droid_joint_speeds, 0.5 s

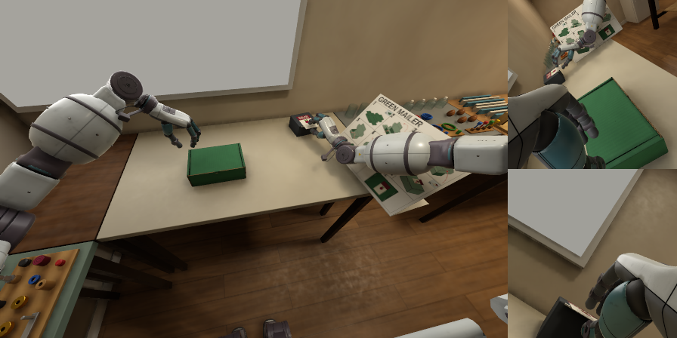R joints 97 63 -118 87 -69 -47 160, 846 -443 83, 83 12 -55, 54 8 84, 19, tips 20 38 154, 30 78 154, 6 78 154. L joints 78 41 -51 87 94 -82 -51, 738 169 157, 0 0 -100, -3 100 0, 31, tips 22 -32 153, 30 -83 155, 6 -84 155. Torso joints 504. Base. Head -10 50. Camera 176 -13 618, 63 -11 -77, -17 -98 0

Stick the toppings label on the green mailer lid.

[0.00, -0.02, 0.01, -0.03, 0.00, 0.01, 0.01, 0.94, 0.002, 0.015, -0.001, 0.000, -0.010, 0.000, 0.000, -0.012, 0.000, 0.00, 0.00, 0.00, 0.00, 0.00, 0.00, 0.00, 0.74, 0.000, 0.000, 0.000, 0.000, 0.000, 0.000, 0.000, 0.000, 0.000, 0.000, 0.000, 0.000, 0.000, 0.00, 0.00]
